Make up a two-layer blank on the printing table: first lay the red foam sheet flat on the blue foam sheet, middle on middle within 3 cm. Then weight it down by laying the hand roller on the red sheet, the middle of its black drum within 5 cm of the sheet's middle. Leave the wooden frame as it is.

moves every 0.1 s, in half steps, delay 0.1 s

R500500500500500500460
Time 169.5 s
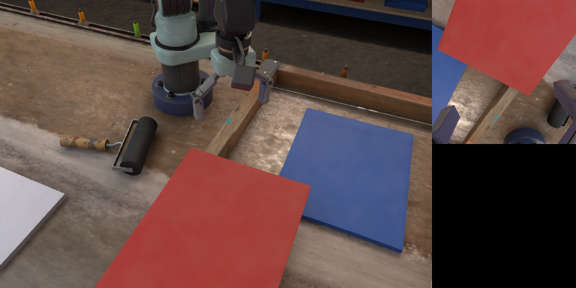C546 R502595354500600500407500464092e482532418

R485512498499504492460
R463530497499512477460
R443546493499520465460
R437552493499522456473
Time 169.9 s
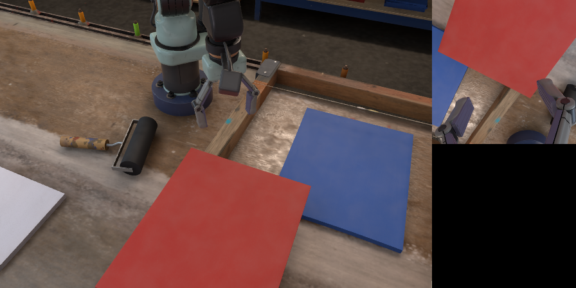C546 R499598354507600500406506467059e480532418

R435552493498524454500
R436552495498524454500
R437550495498524454500
R437550495498524454500
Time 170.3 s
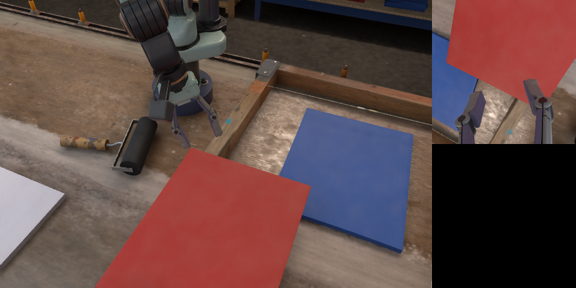C546 R488607352532595496407530480043e466532416

R437548493498524454500
R437548493498524454500
R437548493498524454500
R437550495498524454500
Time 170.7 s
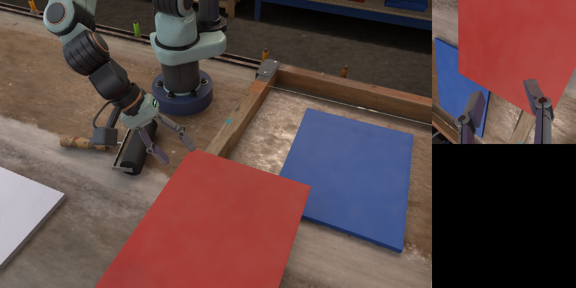C546 R477615351555583489416554492043e453537413

R437550493498524454500
R437550493499522456500
R437550493499522456500
R435552493499522456500
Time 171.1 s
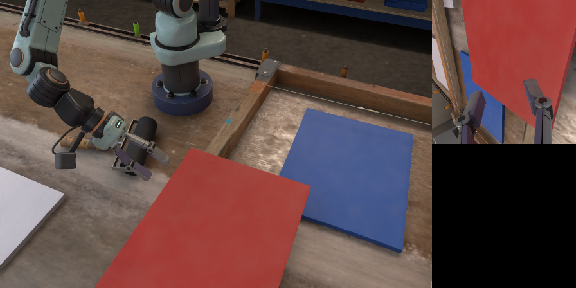C546 R467623350572566480433574502043e438547410

R435552493498524454500
R435554493498524454500
R443560491496522455500
R455568489494518454500
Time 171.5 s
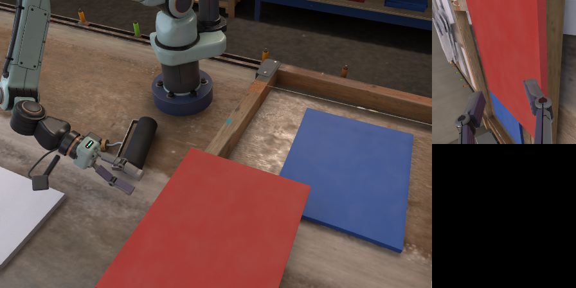C546 R455633349585542467458590509043e419569410

R476580489489514453500
R500592487487508452500
R513580489486504462500
R513552494
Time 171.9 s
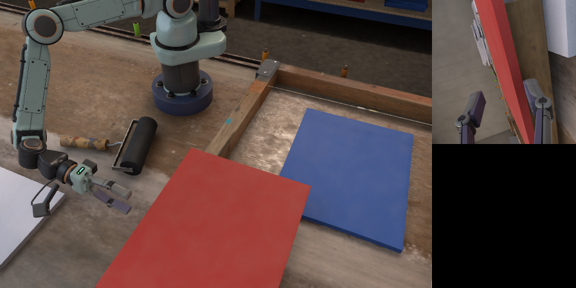C546 R453647347590516460484599505043e412598411

hold
hold
hold
R504500499
R518500492
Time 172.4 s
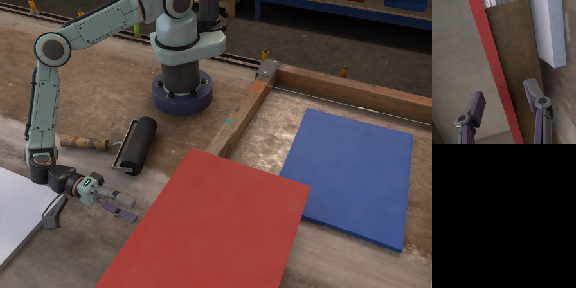C546 R453650347591512460488599503043e412603412

R535498485
R548498481
R548498481
R536500487
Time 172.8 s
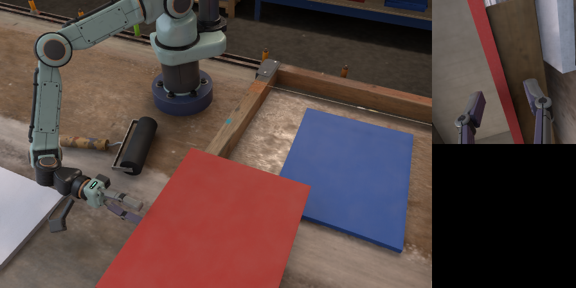C546 R458650345591512460488599503043e414601409

R518500492
hold
R502500499500500500460
R500500500500500500460
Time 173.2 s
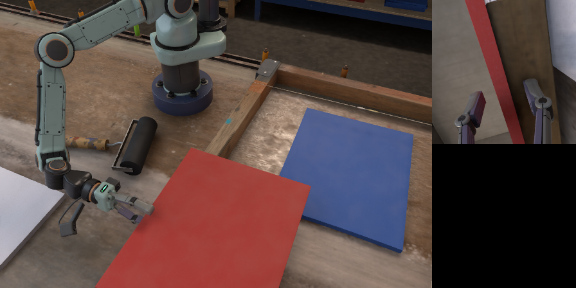C546 R462649343591513460488599503043e416600407

R500500500500500500460
R500500500500500500466
hold
hold
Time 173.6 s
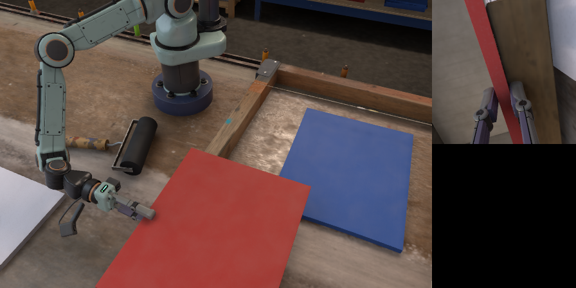C546 R462649343591512460488599503012e416600407

R500498500
R500480500498500494500
R500458500496500489500
R500442500495500483500
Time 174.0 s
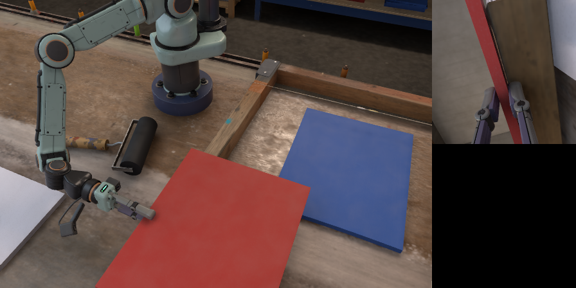C546 R462649343591511460489599502011e415601407

R498438501493500483500
R498454501
R500474500495500491500
R500492500499500496500
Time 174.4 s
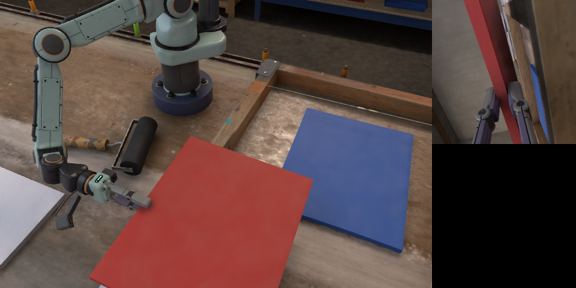C546 R462640343591502460497600499010e414599409

hold
R500498500499500498500
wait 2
R539500523
R576502547502500499500
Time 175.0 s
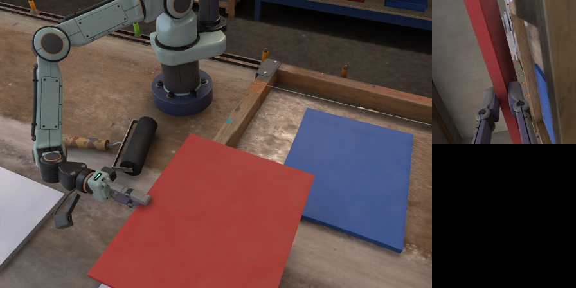C546 R462639343591501460498600498010e414599409

R608502569503500501500
R614502575503498503500
R614502575503498503500
R616502576503498503500
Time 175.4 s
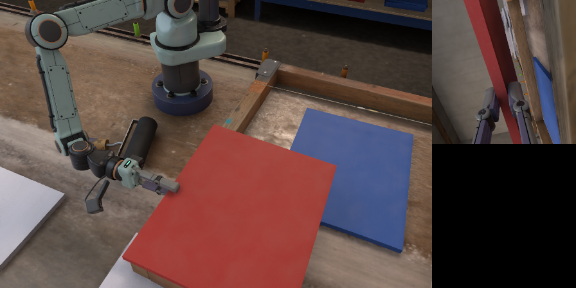C546 R477639352591502459497600499010e416589407

R616502575
R616502576503498501500
R616500575503498501500
R616500575503498503500
